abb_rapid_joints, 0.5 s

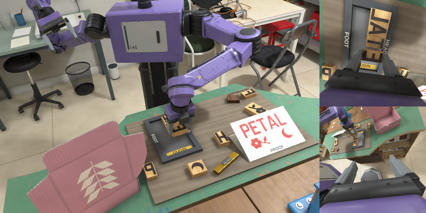R joints 152 120 84 142 -17 -115 -131, 294 -298 319, 50 55 -67, 58 -79 -22, 94. L joints 93 43 83 89 -41 -108 108, 515 178 74, -19 -10 -98, -47 88 0, 59. Torso joints 727. Base. Camera 1216 276 738, -77 -17 -62, -15 98 -10
T_ROB_R: MoveAbsJ [152.1,119.6,83.7,141.7,-16.5,-114.9,-131.4], vmax, fine, tool0;
T_ROB_R: g_MoveTo 94.0;
T_ROB_L: MoveAbsJ [93.1,42.5,83.5,89.1,-41.0,-108.2,108.3], vmax, fine, tool0;
T_ROB_L: g_MoveTo 58.9;
Set_torso [727.1];
Set_base [0.0,0.0,0.0];

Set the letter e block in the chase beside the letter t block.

T_ROB_R: MoveAbsJ [152.1,119.1,84.0,141.4,-16.2,-115.0,-131.1], vmax, fine, tool0;
T_ROB_L: MoveAbsJ [90.5,42.4,83.0,88.7,-44.3,-105.2,106.4], vmax, fine, tool0;
T_ROB_L: g_MoveTo 49.8;
Set_torso [724.5];
Set_base [0.1,0.0,0.0];
